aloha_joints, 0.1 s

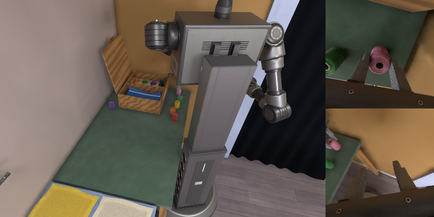R joints -33 14 -3 133 -13 -54 16, 340 -249 188, 68 13 -72, 20 -98 2, 50. L joints 63 -13 -123 40 -54 1 -140, 505 -1 45, 0 0 -100, 93 -36 0, 37. Torso joints 941. Base. Camera -757 387 969, 74 -16 -65, -16 -99 6
[1.099, -0.235, -2.140, 0.699, -0.940, 0.010, -2.442, 0.33, -0.569, 0.245, -0.051, 2.329, -0.229, -0.945, 0.282, 0.45, 0.941, 0.000, 0.000, 0.000]

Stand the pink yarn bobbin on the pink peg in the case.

[1.109, -0.225, -2.132, 0.725, -0.946, 0.001, -2.432, 0.24, -0.569, 0.245, -0.051, 2.329, -0.230, -0.945, 0.282, 0.45, 0.941, 0.000, 0.000, 0.000]
